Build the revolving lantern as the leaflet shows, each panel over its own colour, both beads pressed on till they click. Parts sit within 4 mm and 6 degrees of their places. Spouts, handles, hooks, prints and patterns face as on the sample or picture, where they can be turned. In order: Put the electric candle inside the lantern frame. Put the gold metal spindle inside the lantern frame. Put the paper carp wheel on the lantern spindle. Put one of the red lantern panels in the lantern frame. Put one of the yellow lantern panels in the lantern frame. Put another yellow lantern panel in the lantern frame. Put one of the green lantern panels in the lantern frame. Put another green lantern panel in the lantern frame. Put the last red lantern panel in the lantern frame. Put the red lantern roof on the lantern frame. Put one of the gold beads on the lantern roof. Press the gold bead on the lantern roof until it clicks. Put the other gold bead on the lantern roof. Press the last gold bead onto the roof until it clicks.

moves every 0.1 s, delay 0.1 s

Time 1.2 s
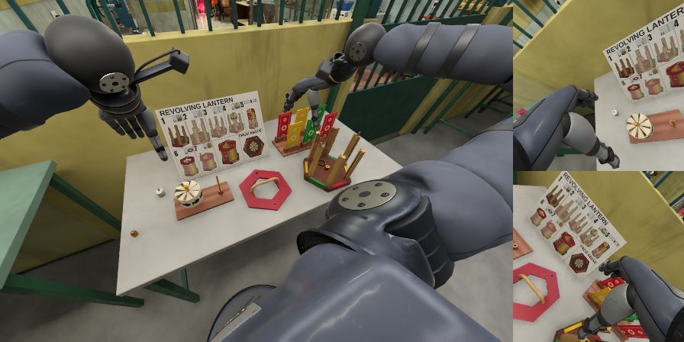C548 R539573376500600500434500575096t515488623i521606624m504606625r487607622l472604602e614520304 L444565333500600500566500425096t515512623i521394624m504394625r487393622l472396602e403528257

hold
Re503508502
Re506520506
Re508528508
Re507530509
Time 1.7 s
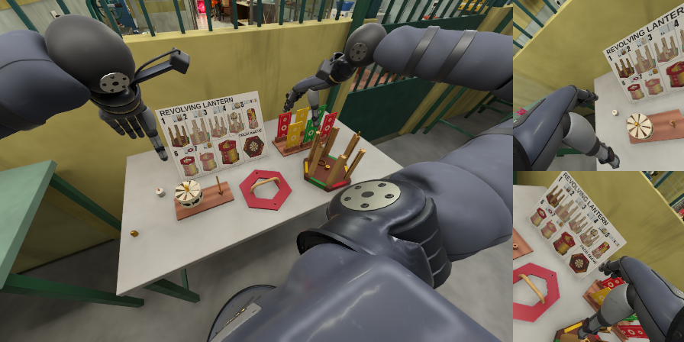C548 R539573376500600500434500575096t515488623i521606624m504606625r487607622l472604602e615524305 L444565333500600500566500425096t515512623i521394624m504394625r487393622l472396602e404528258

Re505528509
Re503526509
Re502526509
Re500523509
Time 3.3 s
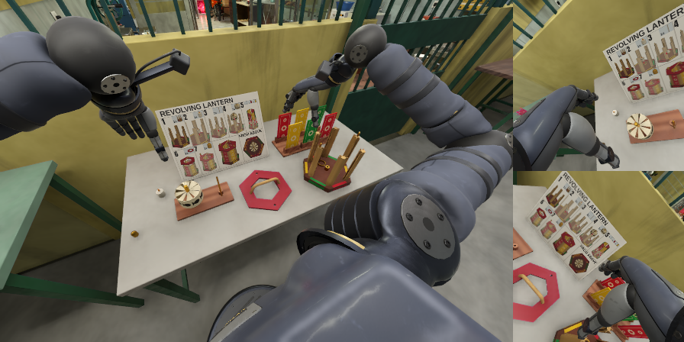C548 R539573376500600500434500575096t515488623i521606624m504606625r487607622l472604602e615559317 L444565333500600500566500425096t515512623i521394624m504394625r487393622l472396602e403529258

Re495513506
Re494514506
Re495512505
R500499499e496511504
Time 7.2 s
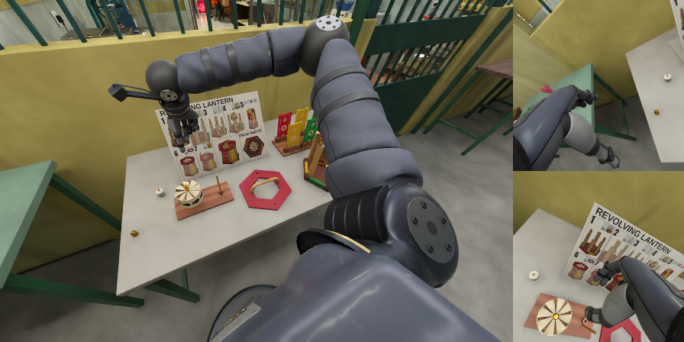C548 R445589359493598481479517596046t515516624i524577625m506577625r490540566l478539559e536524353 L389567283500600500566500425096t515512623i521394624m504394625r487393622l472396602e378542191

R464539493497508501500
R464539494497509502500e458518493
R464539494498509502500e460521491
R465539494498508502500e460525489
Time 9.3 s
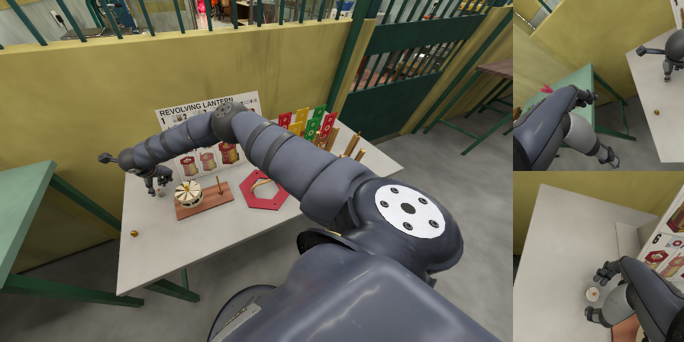C548 R408639353481595476506526596046t515516624i524577625m506577625r490540566l478539559e491557340 L389567283500600500566500425096t515512623i521394624m504394625r487393622l472396602e378542191

R500508500
R500505500
hold
hold
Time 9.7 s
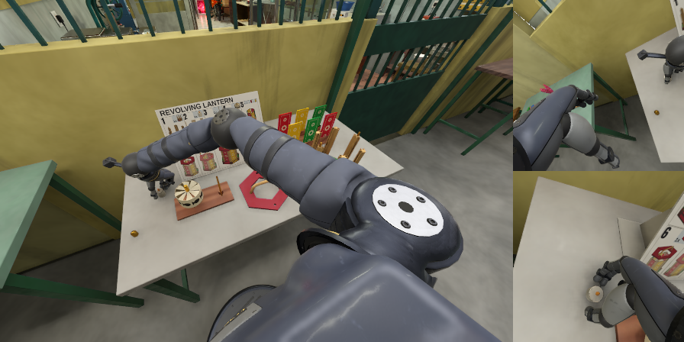C548 R407643353481595476507526596046t515516624i524577625m506577625r490540566l478539559e490560339 L389567283500600500566500425096t515512623i521394624m504394625r487393622l472396602e378542191

Rt500504500i500496500m500496500
Rt500505500i500495500m500495500
Rt500505500i500495500m500495500
Rt500504500i500495500m500495500
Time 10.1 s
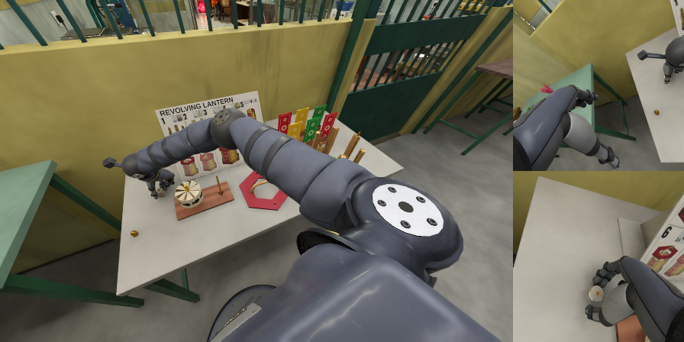C548 R407643353481595476506526596038t515520624i524573625m506573625r490540566l478539559e490560339 L389567283500600500566500425096t515512623i521394624m504394625r487393622l472396602e378542191

Rt500504500i500495500m500495500
Rt500504500i500495500m500495500
Rt500504500i500495500m500495500
Rt500504500i500495500m500495500
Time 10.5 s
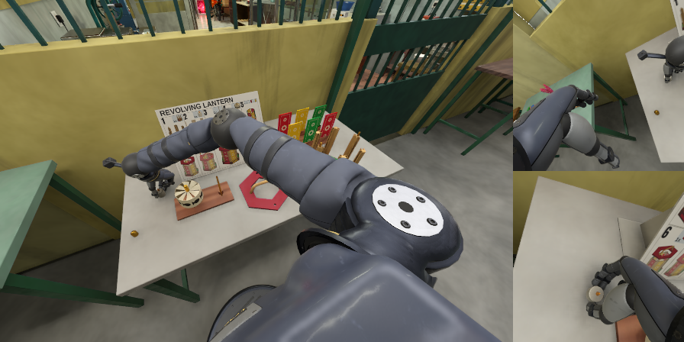C548 R407643353481595476506526596028t515524624i524567625m506567625r490540566l478539559e490560339 L389567283500600500566500425096t515512623i521394624m504394625r487393622l472396602e378542191

Rt500504500i500495500m500495500
Rt500499500i500494500m500500499
Rt500504499i500498499m500498499r500500499
Rt500509498i499498499m500496498r500500498l501500499
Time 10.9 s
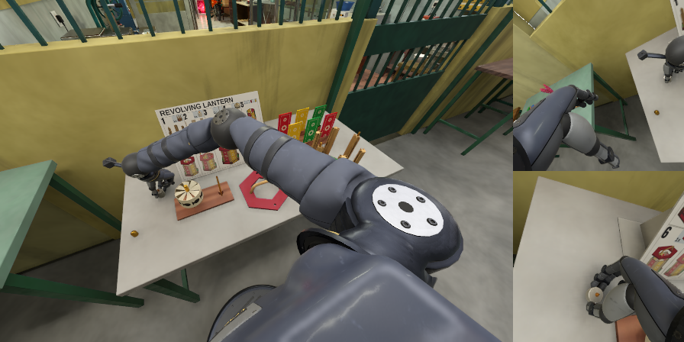C548 R407643353481595476507526596025t515524625i524563626m506565625r490540566l478539559e490560339 L389567283500600500566500425096t515512623i521394624m504394625r487393622l472396602e378542191

Rt501514497i499497498m500495498r500500497l501500497
Rt501510498i499497499m500496499r500500497
Ri499496499r500500497
Rm500495498r500500497l501500498
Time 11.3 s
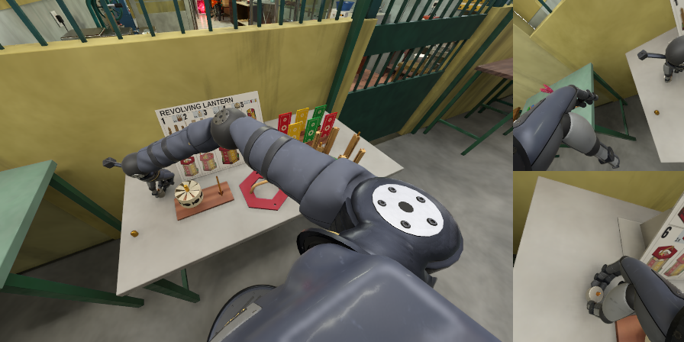C548 R407643353481595476506526596023t515527624i524564625m507565625r490540563l479539557e490560339 L389567283500600500566500425096t515512623i521394624m504394625r487393622l472396602e378542191

Rr500500497l501501498
hold
Rr500500497l500500498
R500498500
R500492500r500501497l500500498
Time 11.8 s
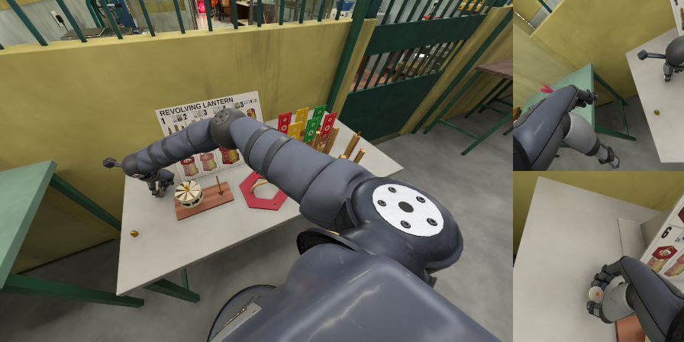C548 R407643353481595476507526596023t515526624i524564625m507565625r491540560l479540554e490560339 L389567283500600500566500425096t515512623i521394624m504394625r487393622l472396602e378542191

R502484501
R509475502500502500500
R519470504500504500500r499501499l500501499
R530468507500507500500e526471518
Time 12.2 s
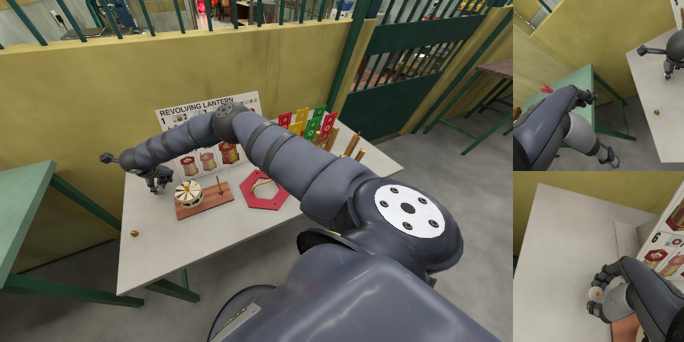C548 R409637353481595476508526596023t515526624i524564625m507565625r491541557l479540552e492556341 L389567283500600500566500425096t515512623i521394624m504394625r487393622l472396602e378542191

R539469509499509500500t501510498i500495499m499494499r499501499e534470520
R543469509499509500500t501511497i499494498m499494498r500501499l500501499e538472519
R543468509500509500500t501512497m499493498e538474516
R543468509500510499500r500501499e539477513
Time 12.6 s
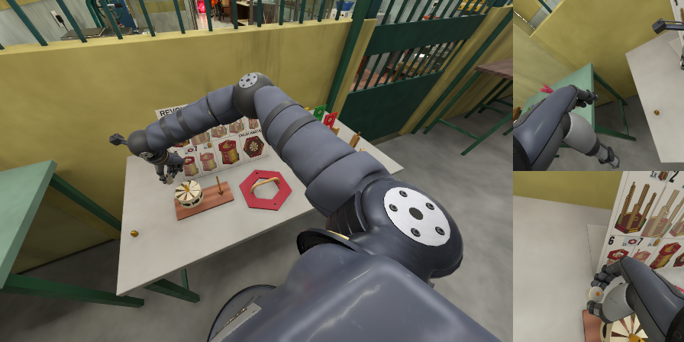C548 R424623357477595478519526595023t515527624i524564626m506565626r490542556l479541551e506543349 L389567283500600500566500425096t515512623i521394624m504394625r487393622l472396602e378542191

R543468509499510499500e539478510
R543469509499510499500
R544469510500510499500
R544469510500510499500
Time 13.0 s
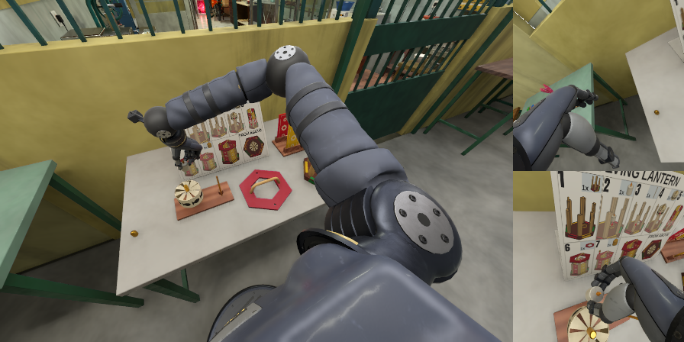C548 R442609361475595482533526591022t515527624i523564625m506564626r490543556l478541551e523534354 L389567283500600500566500425096t515512623i521394624m504394625r487393622l472396602e378542191

R545471510500510500500
R546475510500510500500e544488500
R548478510499510499500e545491498
R550482511499510499500e545496496
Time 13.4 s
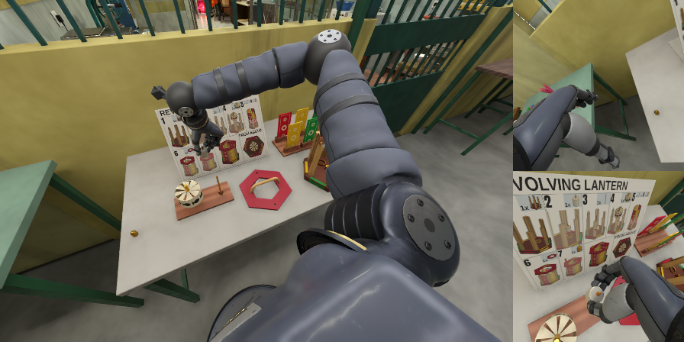C548 R462597365472595486546526585022t515527624i523564625m506564626r490543556l478541551e542528355 L389567283500600500566500425096t515512623i521394624m504394625r487393622l472396602e378542191

R551487511500511499500e546501495
R552492511500511499500e546505493
R552495511500510500500
R552498511500509500500t500511498m500493497
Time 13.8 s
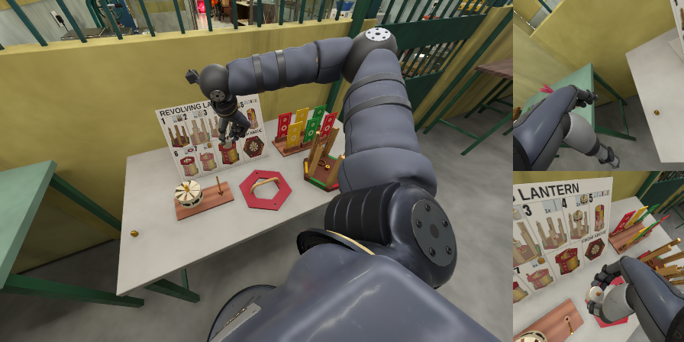C548 R483591370471595490559526577022t515527624i523564625m506564626r490543556l478541551e562528353 L389567283500600500566500425096t515512623i521394624m504394625r487393622l472396602e378542191

R553500511500510499500
R553500512500510499500
R552500511500510499500
R552500511500510499500
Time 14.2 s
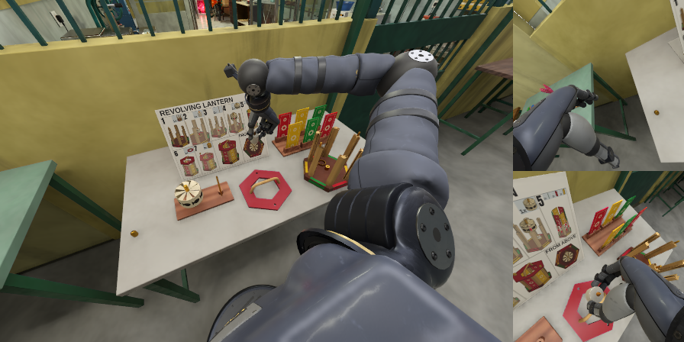C548 R506591375469595495569526567022t515527625i523563625m506564625r490543556l478541551e582537347 L389567283500600500566500425096t515512623i521394624m504394625r487393622l472396602e378542191

R552500511500510500500
R552500511500510500500
R552500511500510499500
R552500511500510499500
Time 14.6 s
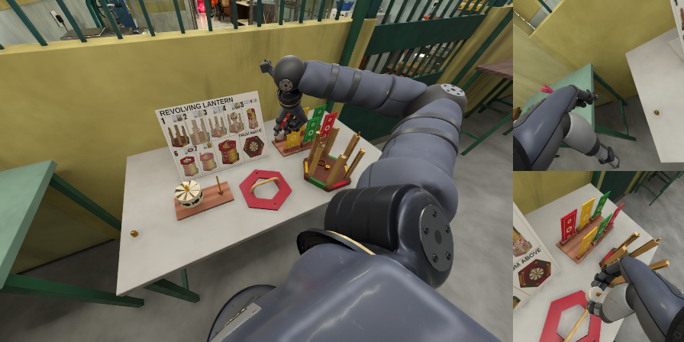C548 R529591380469595499578526556022t515527625i523563625m506564625r490543556l478541551e598548337 L389567283500600500566500425096t515512623i521394624m504394625r487393622l472396602e378542191

R552500511500510499500
R552500512500510500500
R552500511500509500500
R552500511500510499500
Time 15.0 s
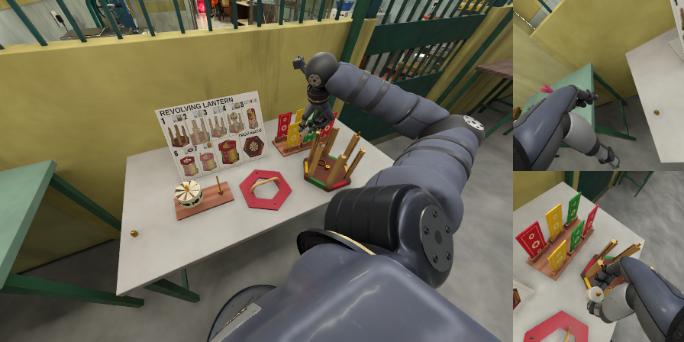C548 R551590385469595503586527544022t515527625i523563625m506564625r490543556l478541551e608559327 L389567283500600500566500425096t515512623i521394624m504394625r487393622l472396602e378542191

R550500511500510499500
R543500509500508499500e511501483
R535500507501507499500e509493487
R524500505501505499500
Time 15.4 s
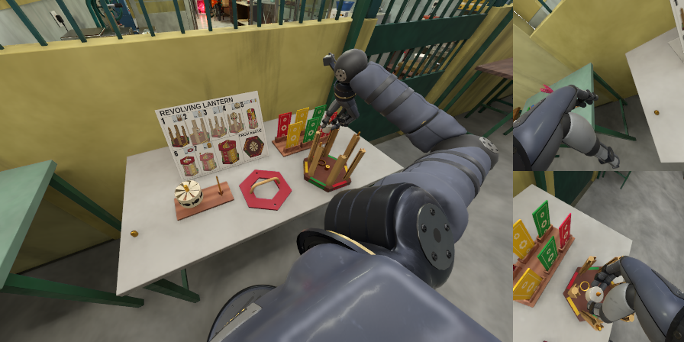C548 R573591389470595507591526532022t515527625i523563625m506564625r490543556l478541551e613564319 L389567283500600500566500425096t515512623i521394624m504394625r487393622l472396602e378542191

R515500503500503500500
R506499502
hold
Rt500512497i500495499
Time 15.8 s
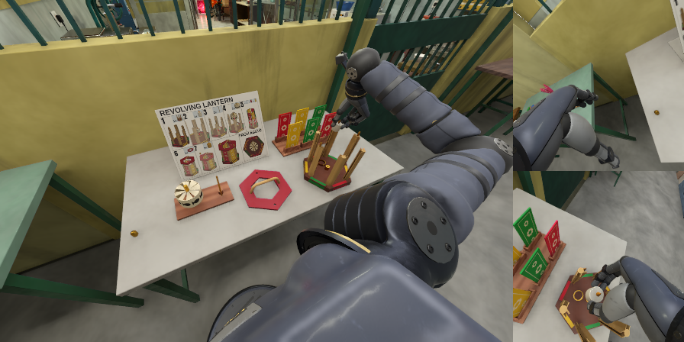C548 R580590391470595509593526527022t515527625i523563625m506564625r490543556l478541551e615562316 L389566283500600500566500425096t515512623i521394624m504394625r487393622l472396602e378542191

R500500500
R500501500
R500507500
R500515500
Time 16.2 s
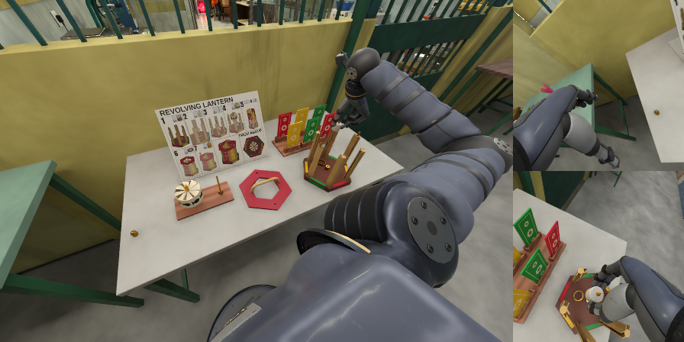C548 R580591391471595509593526528022t515527624i524563625m506564625r490543556l478541551e615562317 L389567283500600500566500425096t515512623i521394624m504394625r487393622l472396602e378542191

R500527500
R500538501
R500546501e503505493
R501549500
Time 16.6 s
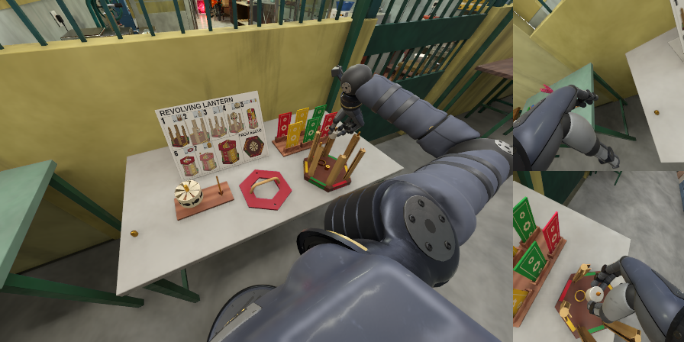C548 R580602392471595509593526528022t515527624i524563625m506565625r490543556l478541551e616562314 L389567283500600500566500425096t515512623i521394624m504394625r487393622l472396602e378542191

R501548500
R500546499
R499539499
R500532499e499501502
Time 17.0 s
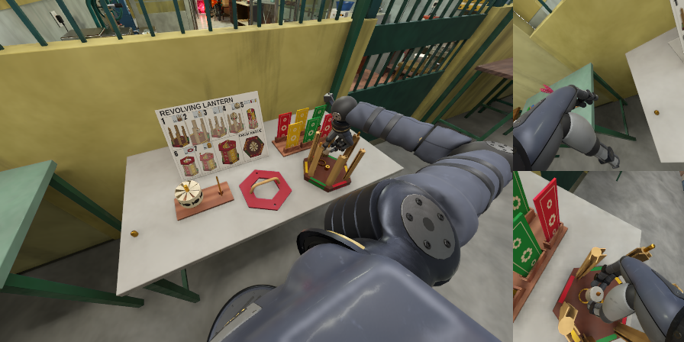C548 R580623392471595509593526528022t515527624i524563625m506565625r490543556l478541551e616563314 L389567283500600500566500425096t515512623i521394624m504394625r487393622l472396602e378542191

R500521500
R500512500
R500505500
hold
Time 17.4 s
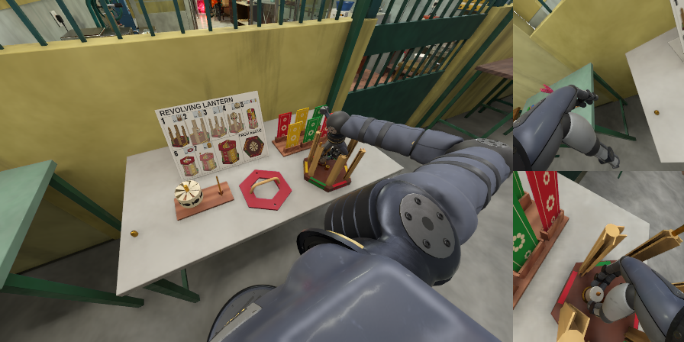C548 R580633391471595509593526528022t515527624i524563625m506565625r490543556l478541551e615563315 L389567283500600500566500425096t515512623i521394624m504394625r487393622l472396602e378542191

hold
R500503500
R500506500
R500508500
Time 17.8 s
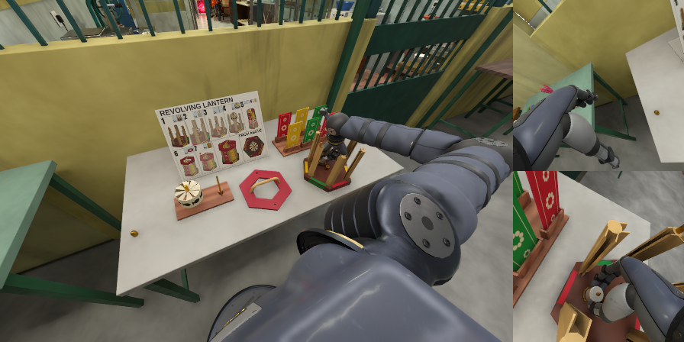C548 R580634392470595509593526528022t515527624i524563625m506565625r490543556l478541551e615563315 L389567283500600500566500425096t515512623i521394624m504394625r487393622l472396602e378542191

R501507499
R501504499
hold
R500500500
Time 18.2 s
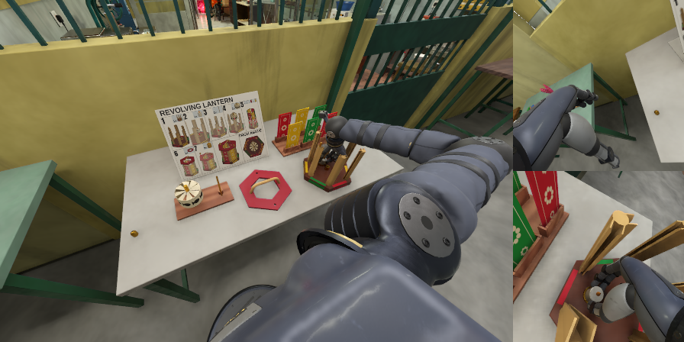C548 R580637391471595509593526528022t515527624i524563625m506565625r490543556l478541551e615562316 L389567283500600500566500425096t515512623i521394624m504394625r487393622l472396602e378542191

hold
Rt501508498i499496499m500494497
Rt500503499i500499499m500498499
Rt500499500i500501500m500501500
Rt500498500i500502500m500503500
Rt500497500i500503500m500504500
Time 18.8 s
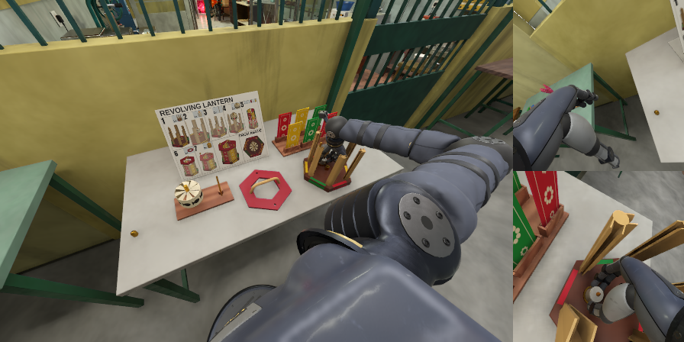C548 R580637391471595509593526527024t515526624i524564625m506565625r490543556l478541551e615562316 L389567283500600500566500425096t515512623i521394624m504394625r487393622l472396602e378542191

Rt500496500i500504500m500504500
Rt500496500i500507500m500505500r500500503l500500503
Rt500498500r500499504l500499503
Rr500498507l501498506
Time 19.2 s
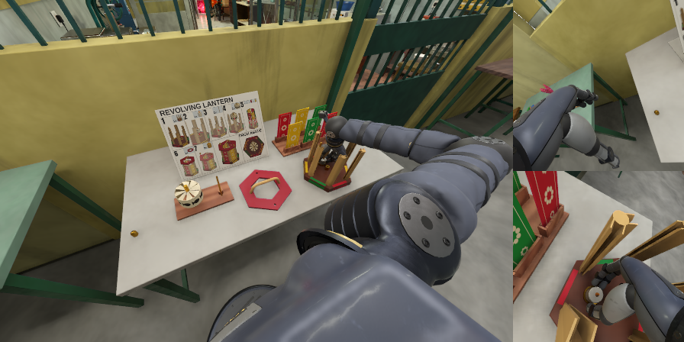C548 R580637391471595509593526528033t515522624i524569625m506570625r490543556l478541551e615562316 L389567283500600500566500425096t515512623i521394624m504394625r487393622l472396602e378542191

Rr500499504l500499503
R500499500r500501504
R500493500r500500502l500500502
R500485500r500500502
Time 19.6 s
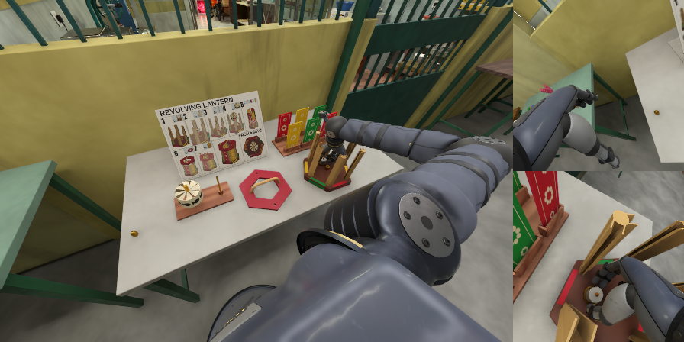C548 R580637391471595509593526528036t515521624i524572625m506572625r490541562l478540556e615562316 L389567283500600500566500425096t515512623i521394624m504394625r487393622l472396602e378542191

R500474500
R500465499r500500502l500500502
R499461499r500499501e502504495
R500460500r500499501e501504497
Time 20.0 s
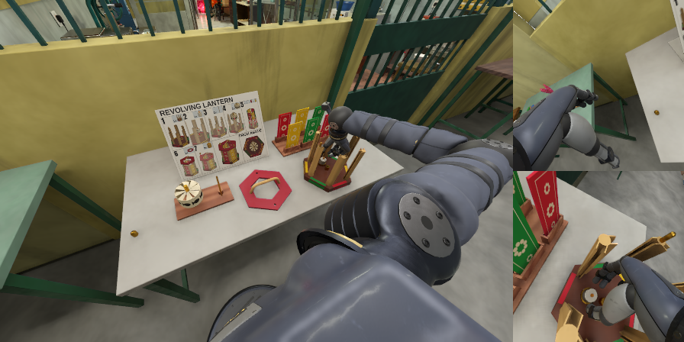C548 R580626391471595509593526528036t515521624i524572625m506572625r490541565l478540558e616563314 L389567283500600500566500425096t515512623i521394624m504394625r487393622l472396602e378542191

R500459501r500499501l501499501e499502501
R500460500
R499460500
R499459500
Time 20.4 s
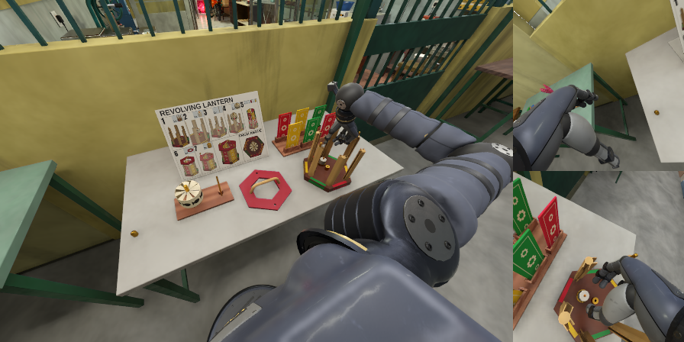C548 R581609391471595509593526527036t515521624i524572625m506572625r490540566l479539560e616564313 L389567283500600500566500425096t515512623i521394624m504394625r487393622l472396602e378542191

R500458500
R500458500
R500463500
R500470500
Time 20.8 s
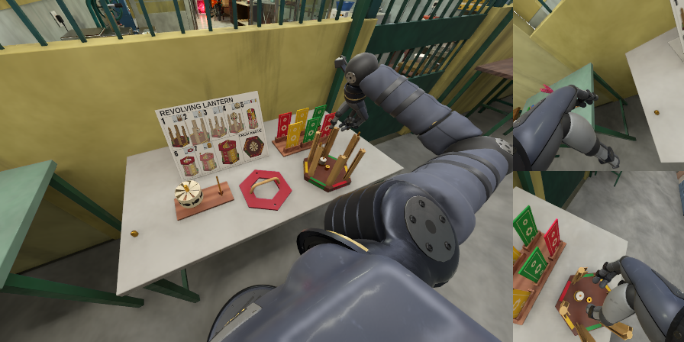C548 R580591391471595509593526528036t515521624i524572625m506572625r490540566l479539560e615562316 L389567283500600500566500425096t515512623i521394624m504394625r487393622l472396602e378542191

R499480500
R499488500e499494503
R500494500
hold
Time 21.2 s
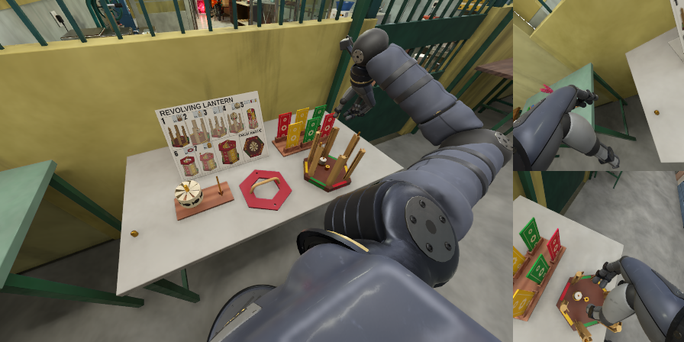C548 R580581391471595509593526528036t515521624i524572625m506572625r490540566l479539560e614559319 L389567283500600500566500425096t515512623i521394624m504394625r487393622l472396602e378542191

hold
hold
B500500502
B500500507
R500500500 B500500515
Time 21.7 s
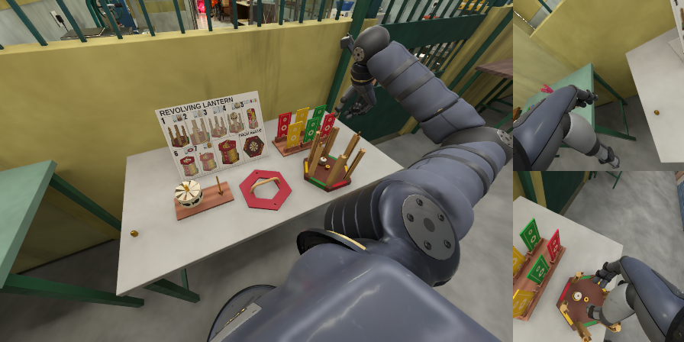C548 R580580391471595509593526527036t515521624i524572625m506572625r490540566l479539560e613559319 L389567283500600500566500425096t515512623i521394624m504394625r487393622l472396602e378542191

B500500524
R499500500 L499500499 B500500532
B500500540
R499500500 L499500499 B500500546
